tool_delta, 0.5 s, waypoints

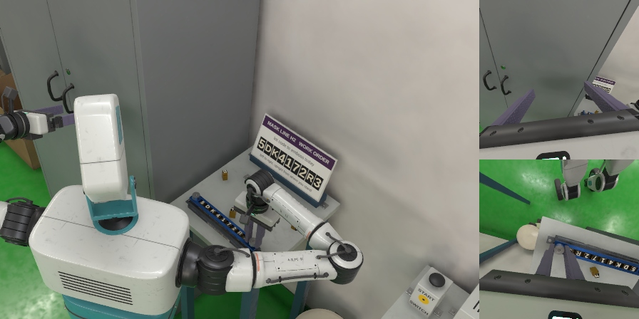R 109 1337 960, 0 100 0, -81 0 58, 25. L -405 1001 1134, 57 37 73, 81 -34 -47, 128. Base. Camera 1405, 4 72 70, 100 -5 0

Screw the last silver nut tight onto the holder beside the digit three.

R500500502499500628476 L500500501 B499500500
